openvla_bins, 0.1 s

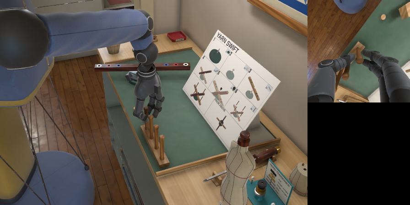R -20 44 1220, 2 77 64, 58 -53 62, 19, tips 0 -21 176, 15 20 178, -15 20 178. Camera 862, -2 -80 -60

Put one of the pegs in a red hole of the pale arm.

128 128 128 128 128 128 29 128 125 129 128 130 129 128 130 129
